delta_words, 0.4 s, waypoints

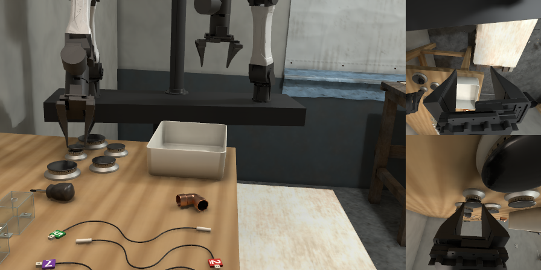R -299 347 1041, 13 75 -65, 97 3 23, 39. L 44 173 1334, -1 100 -2, 99 2 12, 75. Camera 384, 1 29 96, 100 -5 0

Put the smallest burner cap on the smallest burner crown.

R down 5 near 2 tipnear 1 close 10 L right 0
